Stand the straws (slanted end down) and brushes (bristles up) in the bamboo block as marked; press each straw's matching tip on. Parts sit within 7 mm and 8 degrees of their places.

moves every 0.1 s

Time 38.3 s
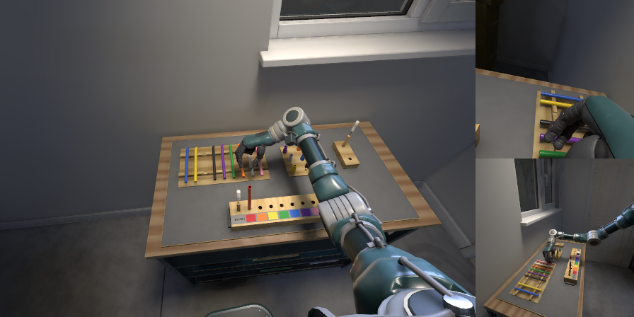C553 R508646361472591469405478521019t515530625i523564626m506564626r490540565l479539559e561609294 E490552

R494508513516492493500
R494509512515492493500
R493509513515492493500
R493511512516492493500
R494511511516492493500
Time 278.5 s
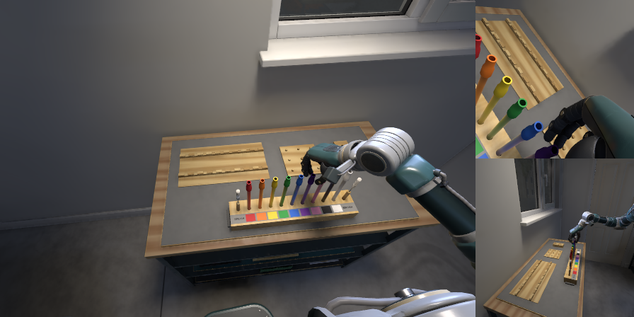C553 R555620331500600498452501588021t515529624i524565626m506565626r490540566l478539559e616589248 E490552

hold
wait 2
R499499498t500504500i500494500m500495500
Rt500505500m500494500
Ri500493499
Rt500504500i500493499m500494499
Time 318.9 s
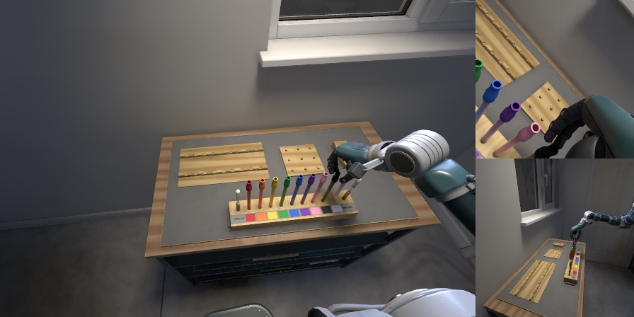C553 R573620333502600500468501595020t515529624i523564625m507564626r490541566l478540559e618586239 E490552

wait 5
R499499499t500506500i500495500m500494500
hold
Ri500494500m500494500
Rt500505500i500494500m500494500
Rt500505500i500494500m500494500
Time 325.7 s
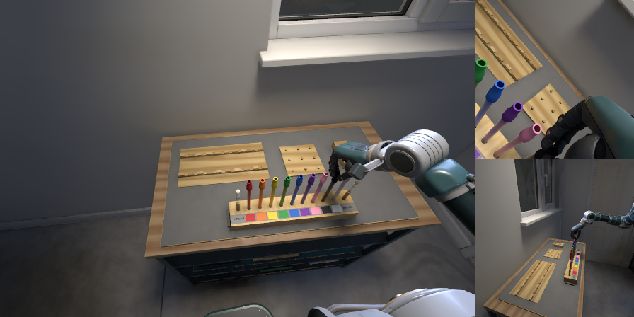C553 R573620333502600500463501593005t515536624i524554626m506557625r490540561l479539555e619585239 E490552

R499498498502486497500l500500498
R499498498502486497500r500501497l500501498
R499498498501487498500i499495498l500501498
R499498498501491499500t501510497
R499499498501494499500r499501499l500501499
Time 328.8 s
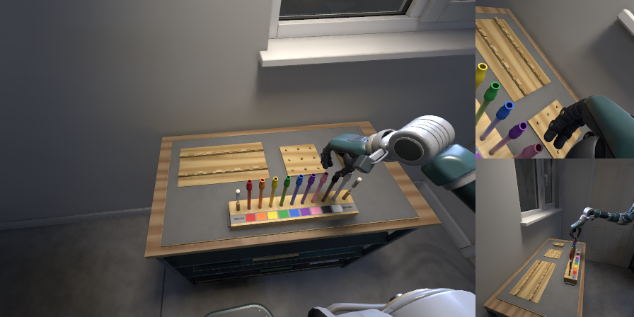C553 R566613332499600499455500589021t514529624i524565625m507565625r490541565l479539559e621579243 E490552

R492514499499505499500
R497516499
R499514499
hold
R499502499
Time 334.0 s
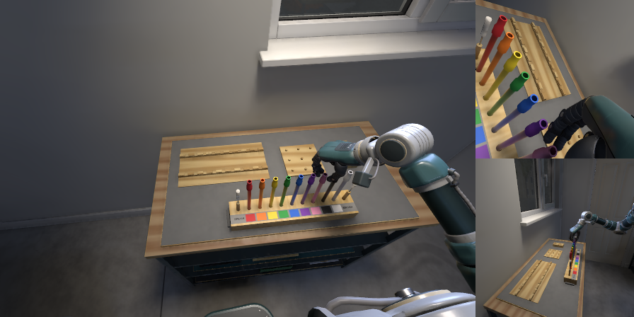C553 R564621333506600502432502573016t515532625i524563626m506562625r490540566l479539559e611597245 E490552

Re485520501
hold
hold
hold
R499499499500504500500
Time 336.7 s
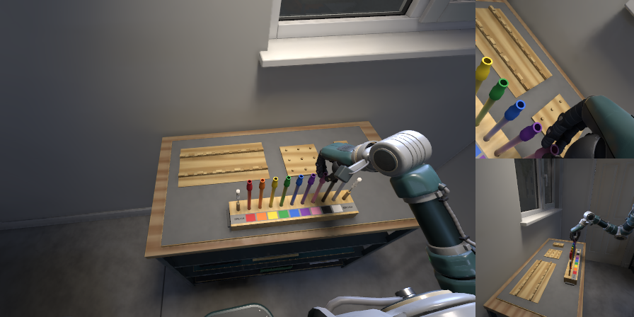C553 R564620332502600500460501591004t515538624i524556626m506557625r490540562l479540555e604606243 E490552

Rr500500497l500500498
hold
Rr500501497l500501498
hold
hold
R499499498501497499500t501512496r499501499l500501498
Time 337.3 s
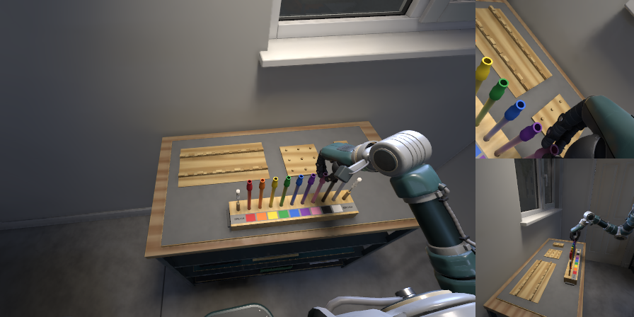C553 R564620332502600500460501591004t515538624i524556626m506557625r490541558l479541552e604606243 E490552

R499499498501494499500
R500498498502492498500
R500498498503490498500r500501499
R499498497502491498500
R499498498501493498500
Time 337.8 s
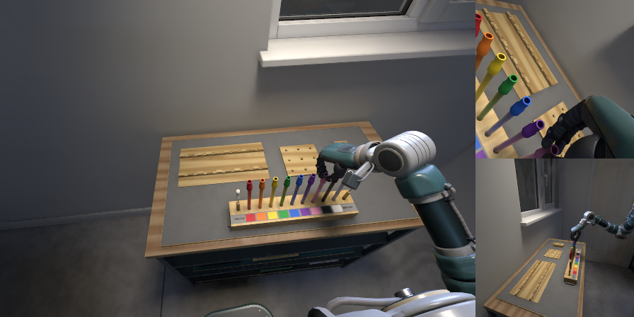C553 R564620331505600503448500585004t515538624i524556626m506557625r490542556l478542551e606605242 E490552

R499498498501495498500
R500499498
R499502498
R499503499
R499502499
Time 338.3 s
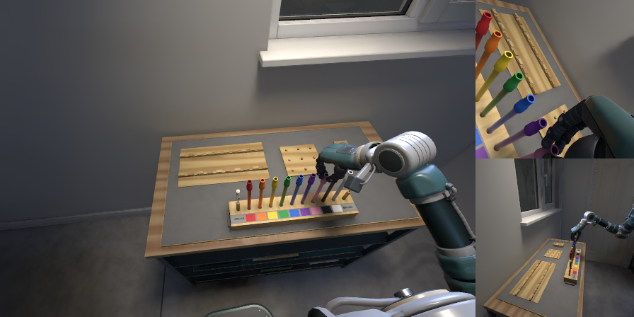C553 R565620331507600505443500582004t515538624i524556626m506557625r490542556l478542551e606604242 E490552

hold
R499500499
hold
Rt501509497i499495498m500495498r500501500
R499501499t500503499i500498499m500498499r500501500
Rt500499500i500501500m500501500r500499500
R498501499t500499500i500502500m500502500r500499500
Rt500498500i500502500m500502500
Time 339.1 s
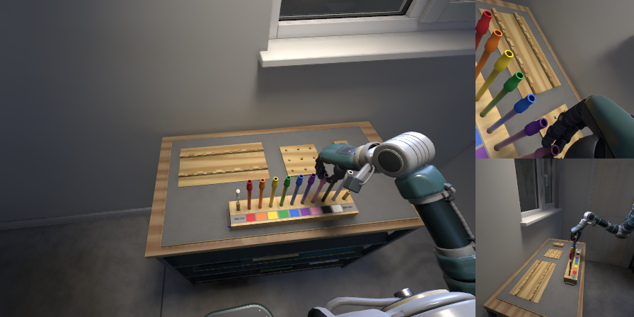C553 R564621331507600505443500582007t515536624i524557626m506559625r490542556l478542551e606604242 E490552

R499500500t500498500i500503500m500503500
R499500501t500495500i500506500m500505500r500500501l500499501
R498499500t500496500m500504500r500498503l501497503
Ri500503500m500501500r500499506l500499504
Rl500499503
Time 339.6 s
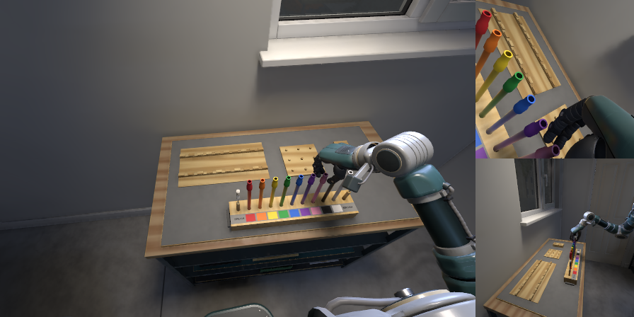C553 R564621332507600505443500582017t515531624i524563626m506563625r490540561l478540554e606604242 E490552

Ri500499500r500500503l500500505
Rt500498500i500502500m500502500r500500502
Rr500500502l501500504
R499497499r500500502
R500488499499500503500r500500502
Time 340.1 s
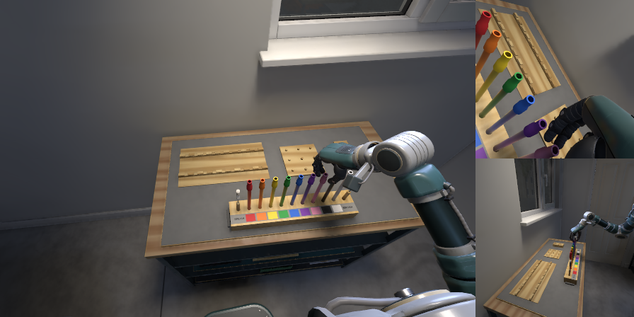C553 R564620332506600505443500582021t515529624i524565626m506565625r490540564l479539559e606604242 E490552

R498480499498500506500r500500502
R487482499497504505500
R476489499496508502500
R477501499497508500500
R485511498498505500500
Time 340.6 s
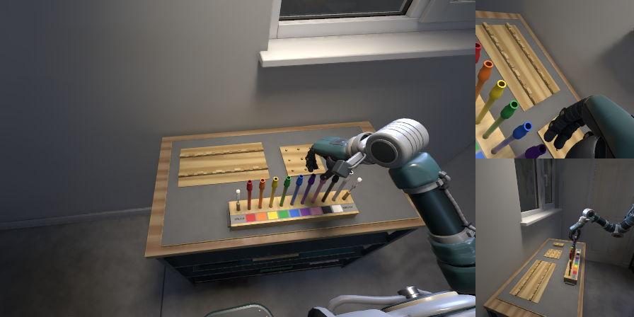C553 R556615331501600499451501587021t515529624i524565626m506565625r490540566l479539559e607603249 E490552

R493516498e492510494
R498514498
R500508498
R500503499
hold
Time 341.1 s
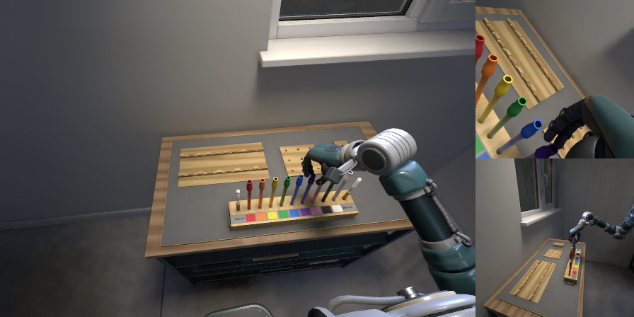C553 R556620331500600498452502588021t515529624i524565626m506565625r490540566l479539559e604606247 E490552

hold
hold
hold
R499498499
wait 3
Rt500505500i500494500m500495500
hold
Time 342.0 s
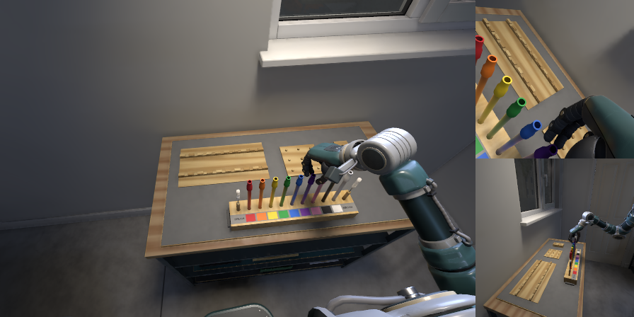C553 R556620331500600498452502587019t515530624i524564626m506564625r490540566l479539559e604606247 E490552

Rt500505500i500493500m500495500
Rt500504500i500493500m500495500
Rt500504500i500493500m500495500
Rt500505500i499493499m500494500
Rt501504499i499497499m500498499
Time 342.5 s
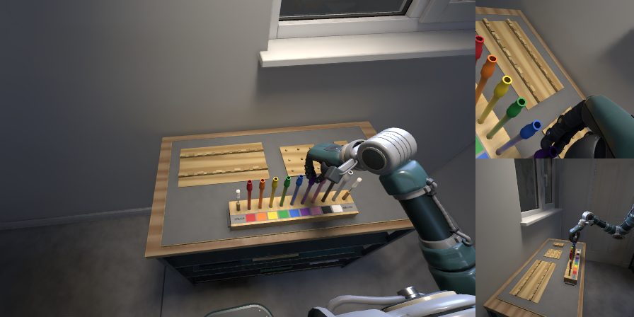C553 R556620331500600498452502587006t515535625i524554626m506557626r490540566l479539559e604606247 E490552

Rt501509497i499497498m500497498r500500498l500500499
Rt502513495i499496498m500496497r500500497l500500497
Ri498494498m499495497
R498499498t501513496i498493498m499493497r500500497l501500497
Rt501512496i498492497r500500497
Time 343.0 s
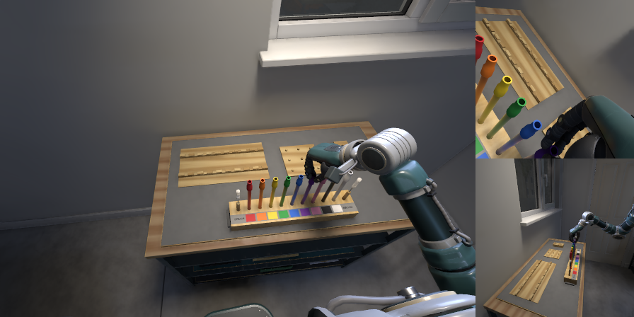C553 R556620331500600498452502588004t515537624i524555626m506557625r490540563l479539556e604606247 E490552

Rl501501498
Rt501512496r500500497l500500498
hold
Ri498494498r500501497l500500498
hold
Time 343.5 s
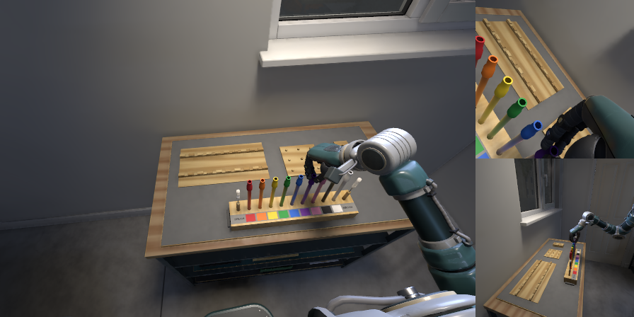C553 R555620331500600498452502587003t515537624i524554626m506556625r490541558l479540553e604606247 E490552

hold
Rr499501498l500501499
R499499499501498499500
R499499499501496499500
R498499498502492498500r500502499l500501499
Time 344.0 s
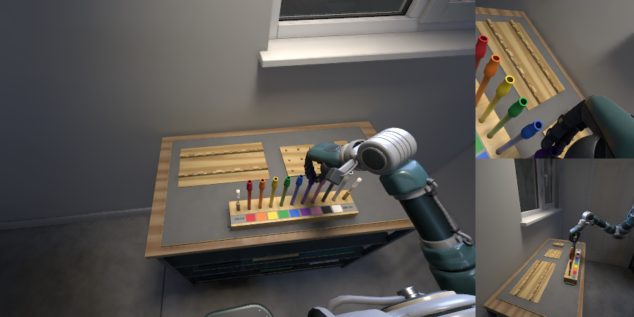C553 R555620331501600499448501585004t515537624i524554626m506557625r490542556l478541552e605606247 E490552

R498498497502489497500
R498498497502489497500
R498498497502491498500
R498499497501493498500
R499498498501495498500
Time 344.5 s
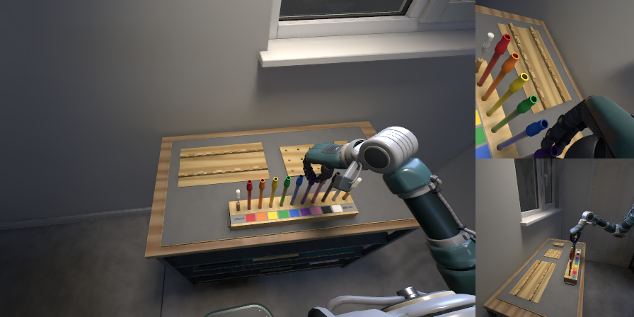C553 R555620330506600503435502576004t515537624i524554626m506557626r490543556l478542551e607603247 E490552

R499500499
R499502499
R498503499
Rt500512496
R499500499
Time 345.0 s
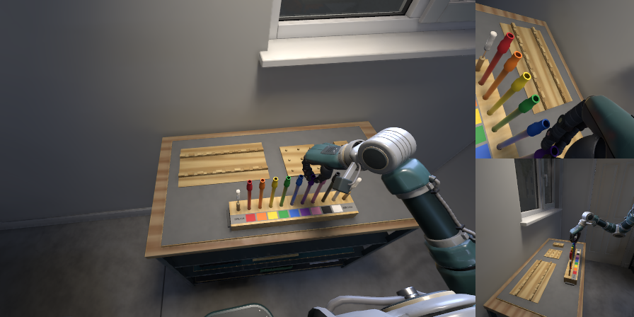C553 R555620330507600504434501575003t515537624i524554626m506557626r490543556l478542551e607603247 E490552

hold
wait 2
R499501499t500509497i499495498m500495497
Rt500503499i500498499m500498499
Rt500499500i500501500m500501500
R499501499t500499500i500502500m500502500
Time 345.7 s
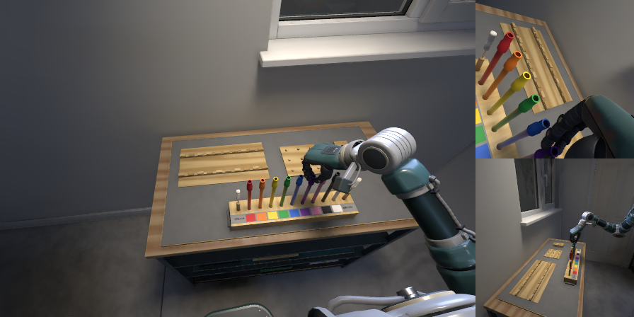C553 R555620331507600504434501575005t514536624i524554626m506557625r490543556l478542551e607603247 E490552

R498501500t500499500i500502500m500502500
Rt500498500i500503500m500502500
Rt500495500i499507500m500505500r500499501l500499501
R499499499i500507500r500499502
Rt501498500i500504500m500502500r500498506l501498505
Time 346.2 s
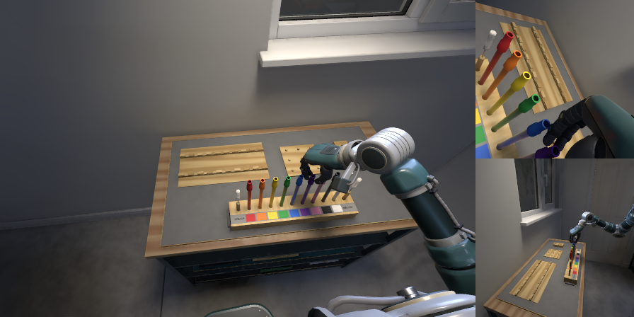C553 R555621331507600504434502575016t514531624i523561626m506563625r490543557l478541552e607603247 E490552

Rr500499504l501499503
Rr500498506l501499506
R499499499500504501500r500499505
R500499499499508502500l500499504
R500499499498511502500r500500502
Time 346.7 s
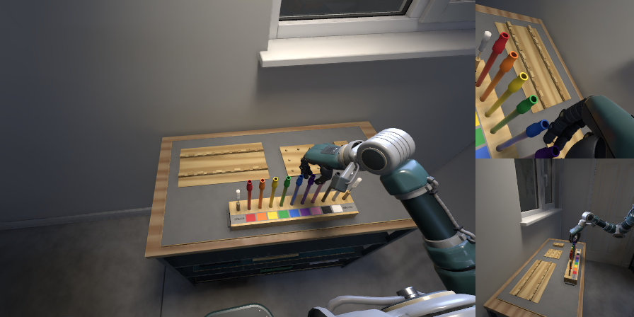C553 R555621331505600503438501579017t515531624i524562626m506563625r490540565l479539559e606604247 E490552

R500498500498513503500m501500500r500500501
R500498500499511503500
R500499499499508502500
hold
hold
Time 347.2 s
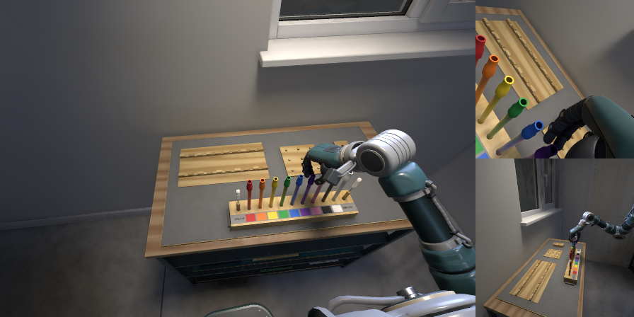C553 R555620331501600499452501588017t515531624i524562626m507562625r490540566l478539560e605606247 E490552

Rt500503500i500496500m500497500
Rt500505500i500494500m500495500
Ri500494500m500495500
Rt500505500i500494500m500495500
Rt500499500i500494500m500494500
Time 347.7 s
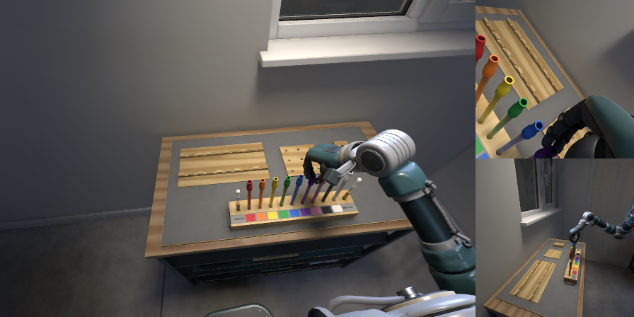C553 R555620331501600499452501588007t515535625i524557626m507558626r490540566l478539560e605606247 E490552

Rt500503499i499498499m499499499
Rt501508497i499497498m499498498r500500499l501501499
Rt501515496i499497498m499497498r500500497l501500497
Rt502514496i499495498m500495498l501500497
Rt501512496i498493497r500500497l501500497
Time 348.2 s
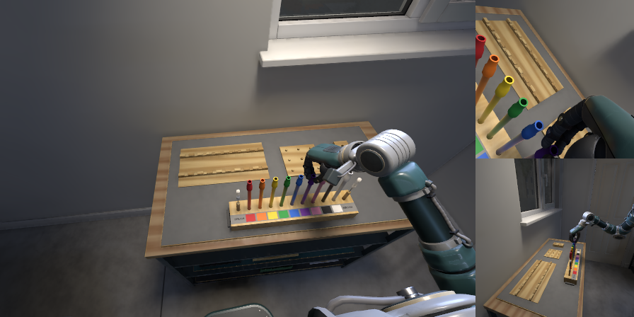C553 R555620331501600499452501587005t515537624i524556626m506556625r490540564l479539558e605606247 E490552

Ri498492497m500494497r500500497l501500497
hold
Rr500500497l500500498
hold
Rr500501497l500501498
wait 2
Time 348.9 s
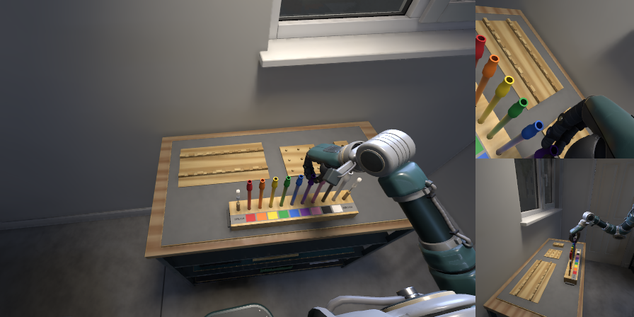C553 R555620331501600499452501587004t515537624i524555625m506556625r491540558l479540553e605606247 E490552

R498498498501497499500r499501499l500501499
R498498498502493498500
R499498498502491497500
R499498498502491497500r500501499l500501499
R499498498502493497500
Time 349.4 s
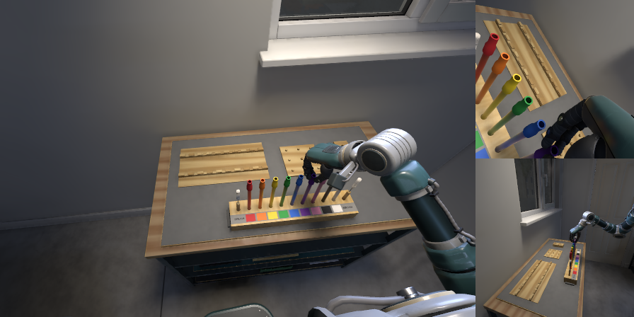C553 R555620331505600503442501581004t515537624i524555625m506556625r490542557l478541551e606604247 E490552

R499499498502495498500
R499501498
R499503499
hold
hold
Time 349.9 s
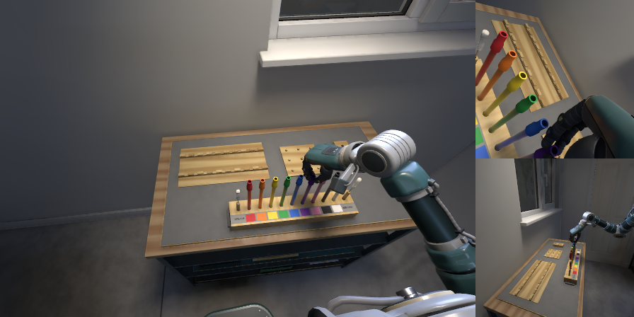C553 R555620331506600505438500579004t515537624i524555625m506556625r490542556l478542551e607603246 E490552

hold
R498500499t501506499i499496499m500497499
R498501499t500501500i500499500m500499500
Rt500499500i500501500m500501500
Rt500499500i500502500m500502500
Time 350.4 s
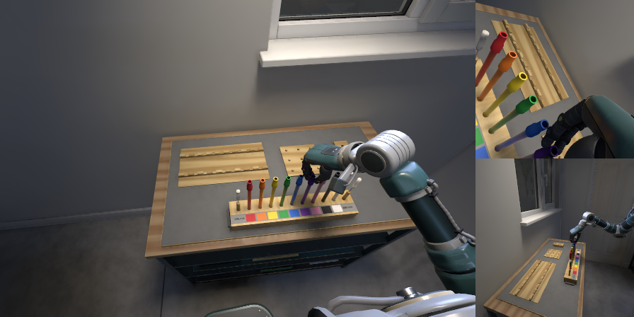C553 R555621331506600505438500579007t515535624i524556626m506557625r490542556l478542551e607604246 E490552

Rt500498500i500503500m500503500
R499500500t500497500i500503500m500503500
Rt500497500i500503500m500504500
Ri500504500r500500503l500499503
Rr500499504
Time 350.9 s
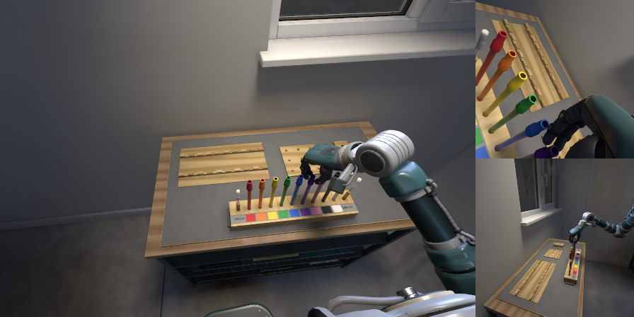C553 R555621331506600504438500579015t514532624i524561626m506562625r490542558l478541552e607604246 E490552

Rr500497505l501498506
Rt501498500i500502500m500502500r500499505
Rt501497500i500502500m500503500r500500504l500500503
R499497499r500501503l500500502
R499488499499500503500m500501500r500500502l500500502
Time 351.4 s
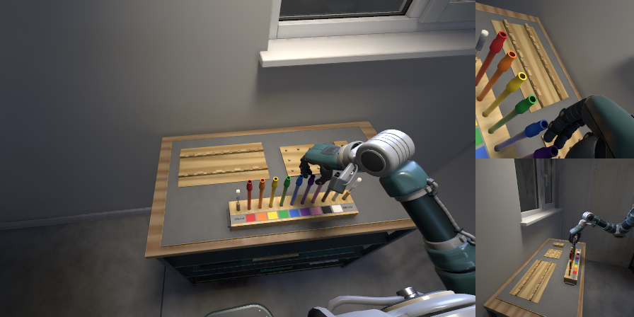C553 R555620331506600504438500579021t515529624i524564626m506565625r490541564l478540558e607603247 E490552

R497480499498500506500r500500502
R487482499497503505500
R476489498496506502500l500499501
R478501498497506500500
R486511498498503500500e492509502
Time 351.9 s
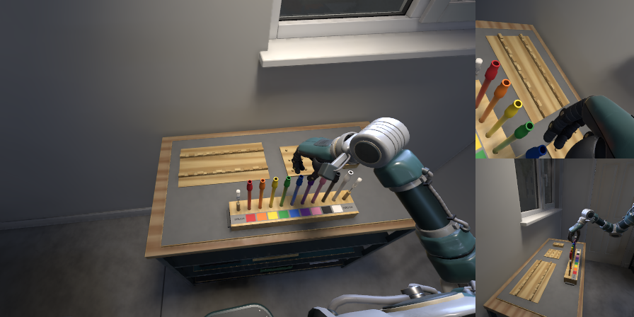C553 R547615330500600499444501583021t515529624i524564626m506565625r490540566l478539560e606603253 E490552

R494516498
R499514498
R500508498
R499502499
hold
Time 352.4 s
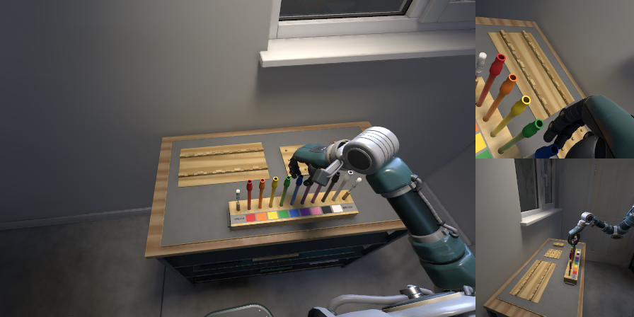C553 R546620330500600498444502583021t515529624i524564626m506565625r490540566l478539560e604606252 E490552

hold
Rt500503500i500496500m500497500
Rt500505500i500493500m500495500
Rm500495500
Rt500504500i499493499m500495500
Rt500504500i499493500m500495500
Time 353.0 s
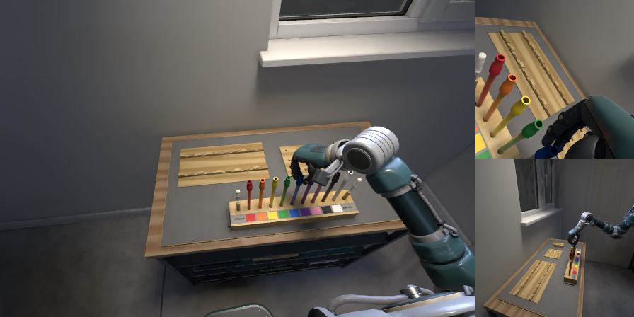C553 R546620330500600498444502583010t515534624i524557626m506559625r490540566l478539560e604606252 E490552

Rt500504500i500494500m500495500
Rt500501500m500499500
R499500499t500505498i499498498m500498498l501500499
R499500499500501500500t501510496i499497497m500496497r500500497l501500497
Rt501513495i498496497m500494497
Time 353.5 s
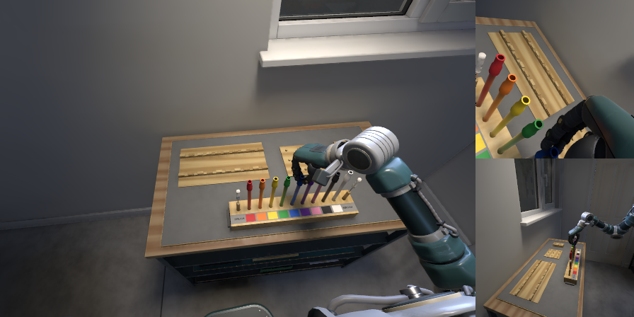C553 R546620330500600498444502583005t515535624i524553625m506557625r490540565l479539559e604606252 E490552

Rt501512496r500500497l501500497
Rt501511497r500500497l501501497
hold
Rr500500497l500500498
Rr500500497l500500498
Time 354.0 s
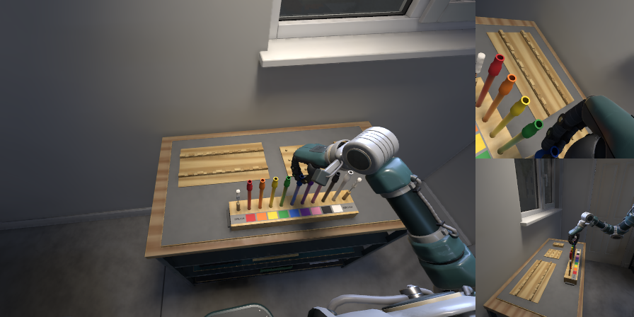C553 R546620330500600498444502583004t516536624i523553625m507557625r490540560l479539554e604606251 E490552

hold
Rr500501497l500501498
hold
hold
R498499498501496499500r499501499l500501499
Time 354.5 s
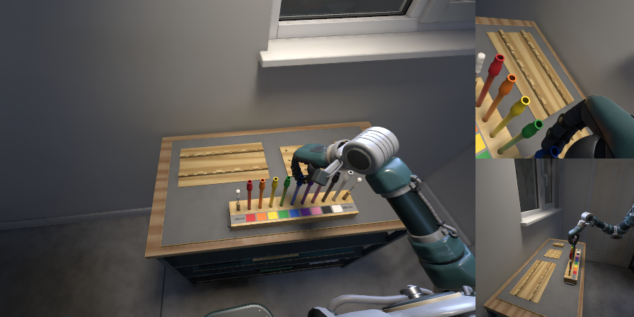C553 R546620330500600498444502583004t516536624i523553625m507557625r490541557l479540552e604606251 E490552

R498499498501492499500
R498499498501488498500
R498499498501486498500r500502499l500501499
R498498497502485498500
R498498497502485498500
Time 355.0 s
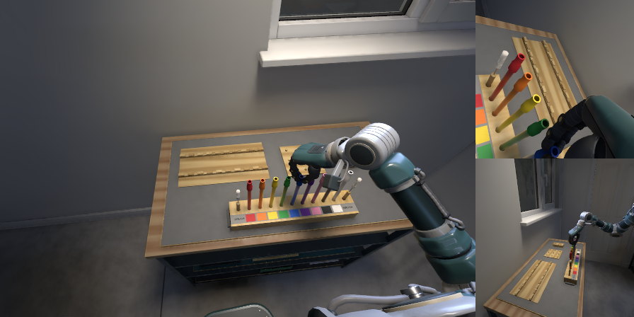C553 R546620330504600502426502567004t516536624i523553625m507557625r490543556l478542551e606603253 E490552

R498498497501487498500
R498499498501489498500
R499499498501492498500
R499499498501495499500
R499501498
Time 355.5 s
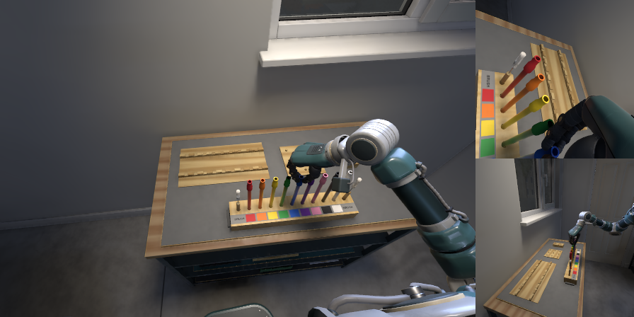C553 R546620329507600505417503555004t516536624i523553625m507557625r490543556l478542550e608600255 E490552

R499503499
R499502499
hold
hold
R499501499t500505498i500498499m499496498
Rt500501500i500499500m500499500
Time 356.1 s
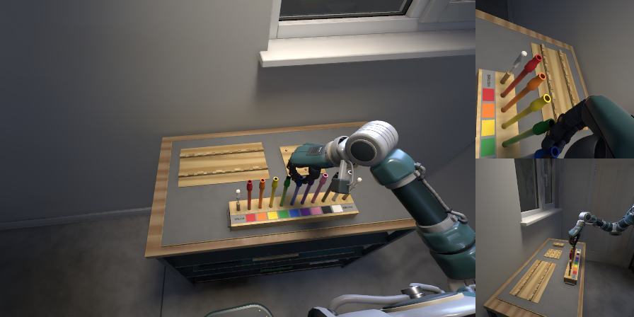C553 R546620329506600505417503555004t515536624i523553625m507557625r490543556l478542550e608600254 E490552

R498501499t500499500i500501500m500501500
Rt500499500i500502500m501502500
Rt500498500i500503500m500503500
R499500500t500497500i500503500m500503500
Rt500497500i500504500m500504500
